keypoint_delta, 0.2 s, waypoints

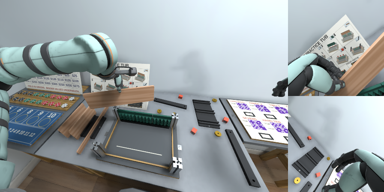R 386 195 188, 0 100 -1, 19 0 98, 40, tips 12 13 105, 20 66 105, 6 66 105. L -112 247 322, -1 100 0, 14 0 -99, 1, tips 13 -32 104, 20 -46 105, 6 -46 105. Base. Camera 517, -2 67 74, 100 3 0

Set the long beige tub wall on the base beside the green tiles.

R500500500t500500500i500500500m500500500 L574496496497500505507501496t501489496i499504498m499505498
